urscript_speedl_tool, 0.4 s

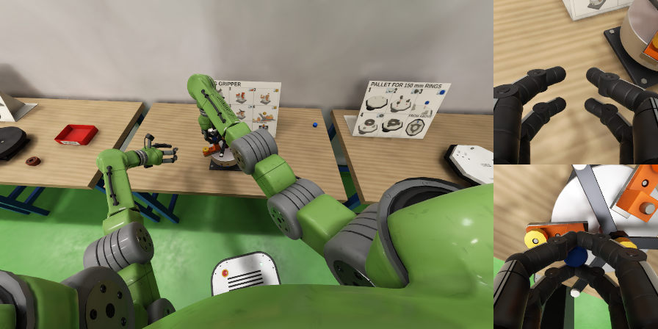R -148 566 526, 1 100 1, 90 -1 44, 0, tips 19 -3 146, 18 6 147, -18 3 146, -18 -6 146. L -348 601 476, 33 64 69, 90 0 -43, 19, tips 18 18 147, 18 -18 147, -18 -18 147, -18 18 146. Base. Camera 743, 0 83 56, 100 0 0

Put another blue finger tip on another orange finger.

speedl(in_tool([0.000, 0.001, 0.003, -0.01, 0.01, 0.00]), a=5) # right
rq_move(255) # right
set_thumb([0.000, 0.000, 0.000]) # right
set_index([0.000, 0.000, 0.000]) # right
set_middle([0.000, 0.000, 0.000]) # right
set_ring([0.000, 0.000, 0.000]) # right
speedl(in_tool([0.000, 0.000, 0.000, 0.00, 0.00, 0.00]), a=5) # left
rq_move(215) # left
set_thumb([0.000, 0.000, 0.000]) # left
set_index([0.000, 0.000, 0.000]) # left
set_middle([0.000, 0.000, 0.000]) # left
set_ring([0.000, 0.000, 0.000]) # left
set_base([0.000, 0.000, 0.000])
